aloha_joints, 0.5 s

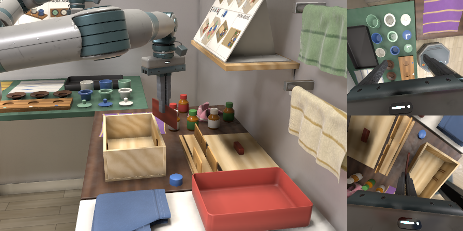R joints 101 24 -98 89 -80 86 -45, 646 -89 163, 0 0 -100, -94 -33 0, 4. L joints 6 100 16 125 112 -102 38, 371 482 272, 0 0 -100, 0 -100 0, 128. Torso joints 628. Base. Camera 476 -1122 532, 18 92 -35, 98 -19 0
[0.110, 1.753, 0.278, 2.184, 1.950, -1.773, 0.669, 1.00, 1.770, 0.410, -1.716, 1.557, -1.392, 1.509, -0.781, 0.03, 0.628, 0.000, 0.000, 0.000]

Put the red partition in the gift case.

[0.110, 1.753, 0.278, 2.184, 1.950, -1.774, 0.669, 1.00, 1.761, 0.461, -1.686, 1.676, -1.404, 1.522, -1.085, 0.05, 0.628, 0.000, 0.000, 0.001]
